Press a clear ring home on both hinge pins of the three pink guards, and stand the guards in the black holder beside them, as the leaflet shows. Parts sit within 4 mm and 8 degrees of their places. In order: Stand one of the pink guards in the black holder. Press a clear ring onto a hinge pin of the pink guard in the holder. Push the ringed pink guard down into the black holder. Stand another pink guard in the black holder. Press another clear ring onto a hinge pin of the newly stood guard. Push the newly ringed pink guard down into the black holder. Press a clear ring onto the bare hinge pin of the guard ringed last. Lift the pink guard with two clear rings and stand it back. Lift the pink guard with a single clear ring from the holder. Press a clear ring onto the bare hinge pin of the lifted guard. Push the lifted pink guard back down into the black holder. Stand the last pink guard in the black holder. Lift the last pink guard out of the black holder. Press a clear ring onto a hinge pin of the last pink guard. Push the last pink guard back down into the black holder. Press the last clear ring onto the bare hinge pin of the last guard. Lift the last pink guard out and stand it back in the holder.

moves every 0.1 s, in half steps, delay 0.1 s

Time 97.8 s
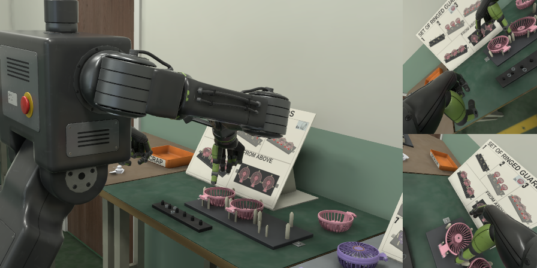C512 R518606632492599506532497595096t515488623i523606624m506606626r490541564l478539559e536545533 L458606643500600500420500440011t518472606i518435608m507457574r490460566l478461559e370529650

hold
Rr500499501
hold
R502496495r500499501 L503498494
R511492478 L521502480
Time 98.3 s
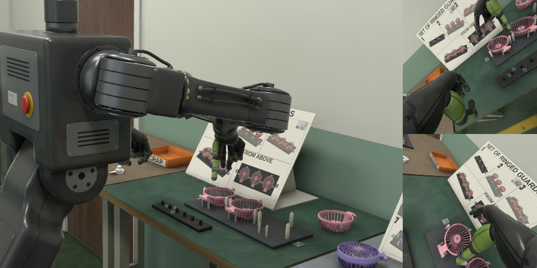C512 R518604632491599505532498595096t515488623i523606624m506606626r490540566l479539559e536543533 L458606643500600500420500440011t518472606i518435608m507457574r490460566l478461559e370529650

R525488462499500498500 L544506463
R537486446499502498500 L565510447
R541484437499502498500 L574514439
R544484431499502498500e530480438 L571518441e625516521
R544484431498502496500 L561522449
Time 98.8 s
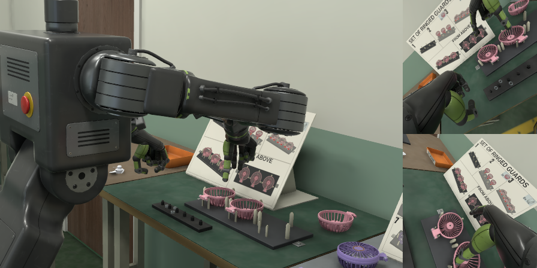C512 R527601620493600505533498594096t515488623i523606624m506606626r490540566l479539559e542542522 L473609631500600500420500440011t518472606i518435608m507457574r490460566l478461559e391531657

R536492440495506496500 L540526465
R524504455494508494500 L521530480
R512520475493510492500 L505520493
R504528491493510492500
R499518498497506495500
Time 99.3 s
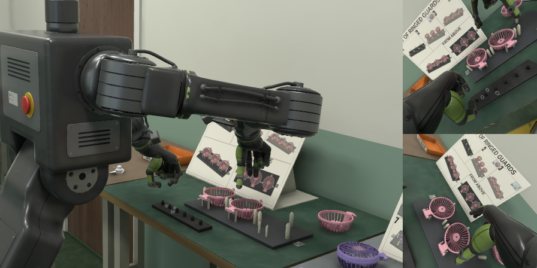C512 R534603608499600501539499592096t515488623i523606624m506606626r490540566l479539559e546540511 L481615624500600500420500440011t518472606i518435608m507457574r490460566l478461559e408536657

L499498498
hold
hold
hold
R499522498 L504518495
